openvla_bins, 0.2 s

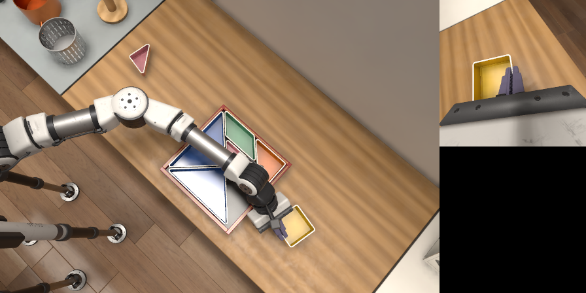R 175 248 1062, 41 74 52, -82 55 -13, 3. Base. Camera 1149, 0 -23 -97

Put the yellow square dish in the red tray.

123 117 103 128 125 116 1 128 128 128
